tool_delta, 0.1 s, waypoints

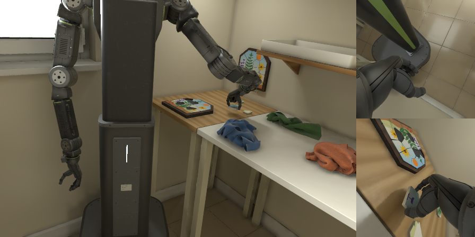R 342 489 1476, 17 97 17, -74 1 67, 32, tips 13 8 104, 13 69 105, 6 36 56, -8 34 50, -17 33 46. L -444 804 1108, -58 80 -19, -80 -60 -8, 40, tips 13 -13 104, 18 -66 105, 3 -66 106, -10 -66 102, -23 -68 92. Base. Camera 1335, 3 37 93, 100 -8 0

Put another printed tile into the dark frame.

R517609466503500514486t501510499i501491499m500501496r499500499l500501498 L499500501500500500499t500500500r500500500l500501500 B501499500
